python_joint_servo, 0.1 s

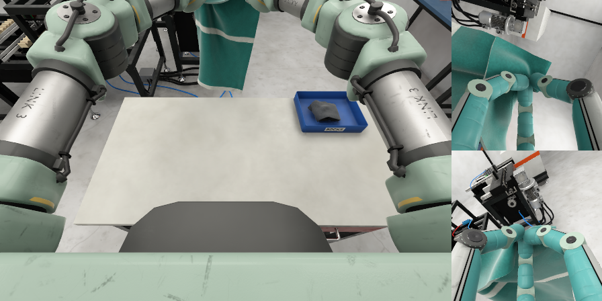R joints 95 5 -102 38 -156 40 30, 892 -95 1266, 97 -1 -25, -21 -55 -81, 0, tips 0 -11 144, 3 3 141, -7 3 142. L joints 95 5 -101 38 -157 40 107, 892 90 1269, 97 0 -25, 18 69 70, 0, tips 0 12 145, 7 -2 142, -3 -4 142. Torso joints 484. Base. Head 0 57. Camera 99 0 1506, 53 0 -84, 0 -100 0
right.servo_j([1.666, 0.086, -1.778, 0.669, -2.729, 0.697, 0.518])
right.gripper.move(0.000)
right.move_thumb(0.000, -0.011, 0.144)
right.move_index(0.003, 0.003, 0.141)
right.move_middle(-0.007, 0.003, 0.142)
left.servo_j([1.666, 0.079, -1.771, 0.669, -2.746, 0.700, 1.866])
left.gripper.move(0.000)
left.move_thumb(0.000, 0.012, 0.145)
left.move_index(0.007, -0.002, 0.142)
left.move_middle(-0.003, -0.004, 0.142)
torso.move(0.484)
base.move(0.000, 0.000, 0.000)
head.move(0.000, 1.000)

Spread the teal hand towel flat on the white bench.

right.gripper.move(0.015)
right.move_thumb(0.000, 0.009, 0.131)
right.move_index(-0.016, -0.010, 0.124)
right.move_middle(0.017, -0.010, 0.123)
left.servo_j([1.666, 0.079, -1.771, 0.670, -2.748, 0.700, 1.867])
left.gripper.move(0.017)
left.move_thumb(0.000, -0.010, 0.131)
left.move_index(-0.016, 0.010, 0.124)
left.move_middle(0.017, 0.010, 0.123)
